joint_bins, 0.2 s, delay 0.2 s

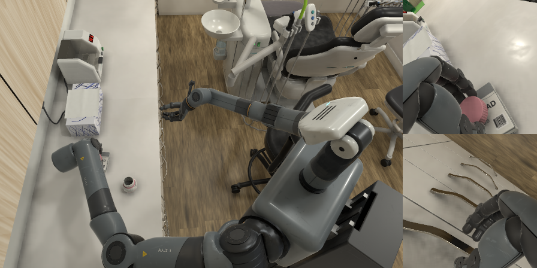R joints 34 28 -23 45 -106 43 -55, 729 -185 42, 75 62 -21, -16 -14 -98, 34, tips 17 20 124, 26 71 125, 6 71 125, -13 40 67. L joints 54 48 -47 70 86 -57 -30, 705 213 166, 0 0 -100, -62 78 0, 36, tips 16 -22 124, 26 -73 125, 6 -75 125, -14 -43 57. Torso joints 710. Camera 110 403 1156, 30 -46 -84, -78 -63 6

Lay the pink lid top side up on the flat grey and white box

135 122 129 115 130 126 122 75 128 127 128 128 129 128 128 128 128 128 128 128 128 126 128 126 128 129 126 54 128 128 128 128 128 128 128 128 128 128 128 128 128
